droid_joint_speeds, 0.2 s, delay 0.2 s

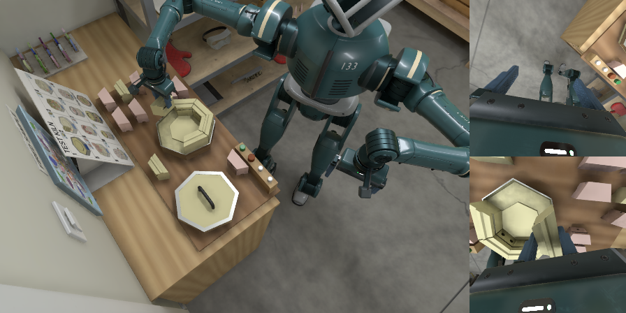R joints 76 93 -75 109 -89 91 -157, 348 -470 973, 0 0 -100, -10 -99 0, 39. L joints 105 53 -85 118 -74 100 -113, 380 201 1075, 0 0 -100, 0 -100 0, 110. Torso joints 396. Base. Camera 831 69 1872, -41 -21 -89, -48 88 2

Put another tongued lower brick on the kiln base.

[-0.16, -0.03, -0.12, -0.02, -0.09, -0.27, 0.01, 0.73, 0.00, 0.00, 0.00, 0.00, 0.00, 0.00, 0.00, 0.00, 0.000, 0.000, 0.000, 0.00]
